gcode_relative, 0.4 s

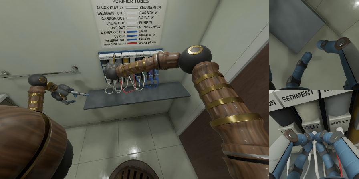R 745 400 1156, 78 46 -42, -7 -60 -79, 8, tips 0 -11 177, 12 2 178, -1 17 178, -16 1 178. L 468 670 980, 33 -13 -94, -91 -32 -27, 24, tips 0 22 179, 146 0 158, 0 -22 179, -146 0 157. Base. Head 15 44. Camera 110 23 1586, 70 19 -69, 26 -97 0

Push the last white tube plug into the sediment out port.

T1 G91 G1 X-10.0 Y-3.7 Z-1.6 A0.0 B0.0 C0.0 S0.0
T2 G91 G1 X1.1 Y0.7 Z-1.0
M100 (base) 0.3 0.2 0.0
